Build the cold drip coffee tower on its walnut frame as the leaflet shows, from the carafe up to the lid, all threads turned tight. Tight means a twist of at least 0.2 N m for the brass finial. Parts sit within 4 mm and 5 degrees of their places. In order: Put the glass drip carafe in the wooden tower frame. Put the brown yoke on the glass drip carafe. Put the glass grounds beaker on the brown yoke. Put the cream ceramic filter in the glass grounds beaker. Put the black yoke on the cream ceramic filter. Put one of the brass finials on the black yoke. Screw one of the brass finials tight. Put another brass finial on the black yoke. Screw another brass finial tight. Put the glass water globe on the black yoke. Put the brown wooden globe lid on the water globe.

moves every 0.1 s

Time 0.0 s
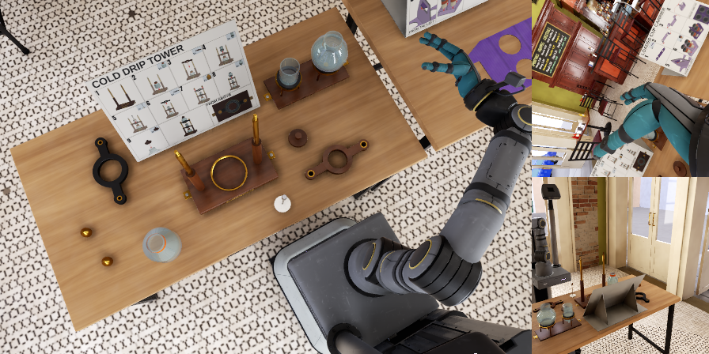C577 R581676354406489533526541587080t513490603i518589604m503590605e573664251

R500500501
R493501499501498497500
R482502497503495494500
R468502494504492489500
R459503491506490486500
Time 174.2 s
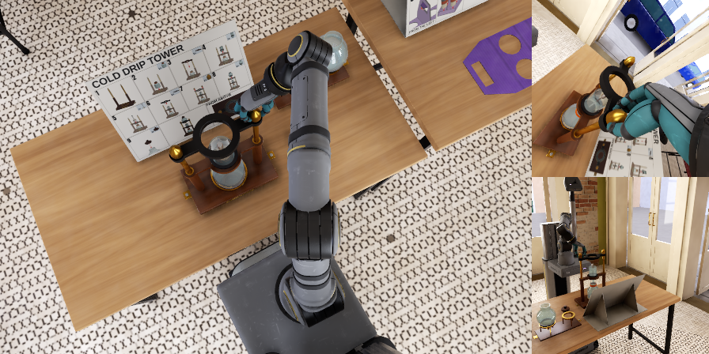C577 R497708335501600500401501487018t512524604i518555605m504556605e519654266

R500499500500564501500t503524490i499482493
R500499500501564501500
R500499501501564500500
R500499501500563500500
R499499501500561500500
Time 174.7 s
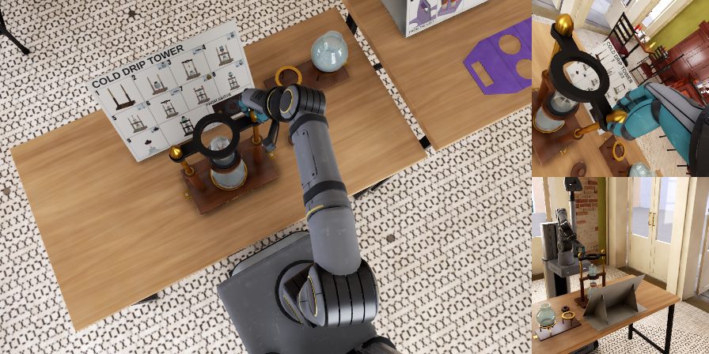C577 R497708334500600499433501574017t512525604i519554605m503556605e529648243

R499499502501559500500
R499499502501558500500
R499499502501557500500
R500499502501559500500
R500499503501561499500
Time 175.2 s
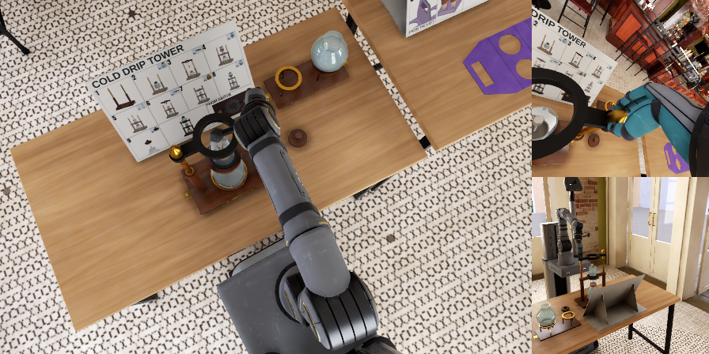C577 R497708335499600499513501599017t511525604i519554605m503556605e528648237

R500499503500563499500
R500499503500564499500t505524491
R501499503500564499500
R501499502500564499500
R501499502500564499500
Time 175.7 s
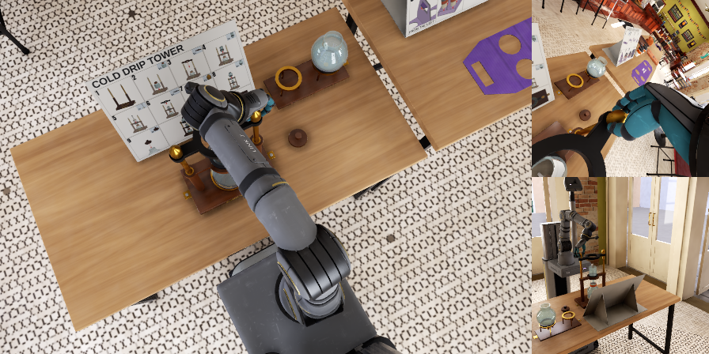C577 R497708335499600500588501547017t511524604i519553605m503556605e520650254

R501499502500564499500
R501499501499551499500
R501499501499530499500
Rt506524490i498484494m501490496
R500499500499503500500
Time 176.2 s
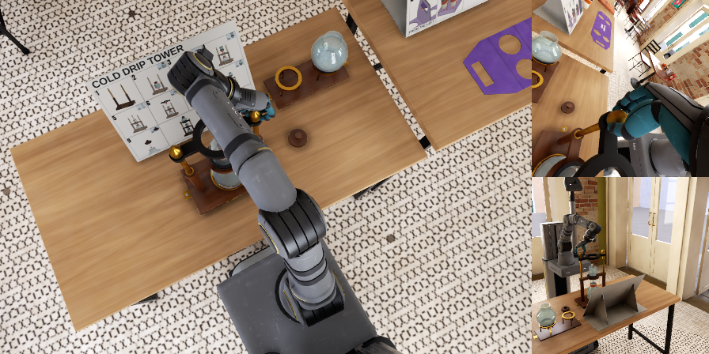C577 R497708336500600501600500494017t512525604i518553605m503556605e513656268

hold
Rt506523491
Rt502511497i499492498m500495499
Rt499500500i501500500m499500500
R500499501500487500500t499499500i500501500m500501500
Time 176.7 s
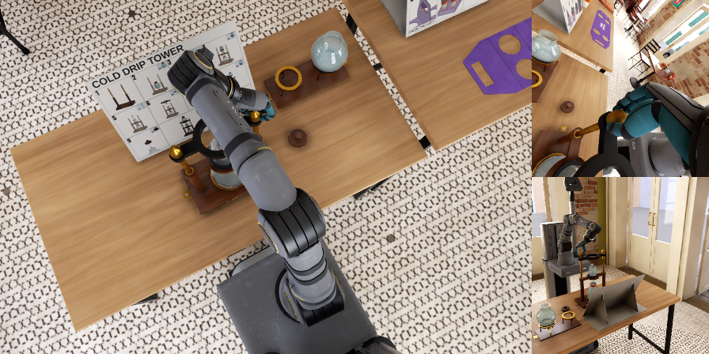C577 R497708336500600500600500494019t513524604i518555606m503557606e513656269

R500499500500466500500t499498500i500501500m500502500
R500499499500448500500t500498500i500502500m501502500
R500499498500439500500t500497500i500503500m500503500
R500500499500437500500t500492500i500507500m500506500
R500500499500437500500t500493500
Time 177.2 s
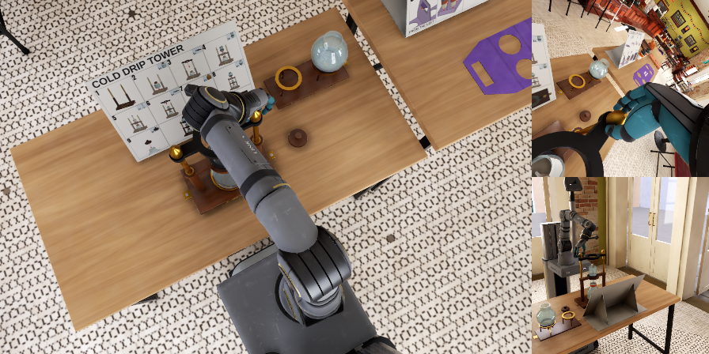C577 R497708335500600500575500566030t512518604i518560606m503562606e520650253

R500500499500437500500t500495500m500503500
R501499499500437500500t500499500
R501499499501438501500
R502499500501440501500
R502499501501442501500
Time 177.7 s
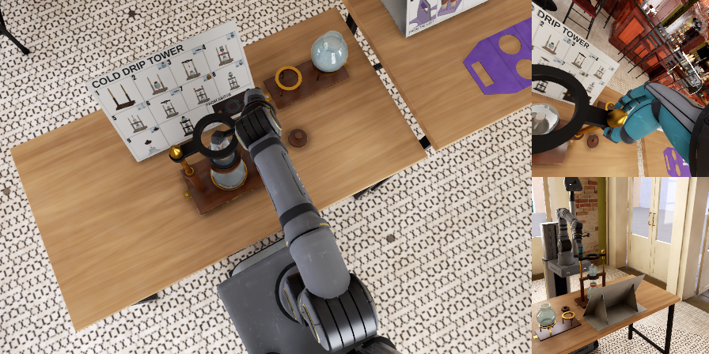C577 R497708334500600499491501600035t512515604i518563606m503564606e528648237

R502499502500443501500
R501499502500442501500
R501499501500440501500
R501499501500438501500
R501499502500437501500
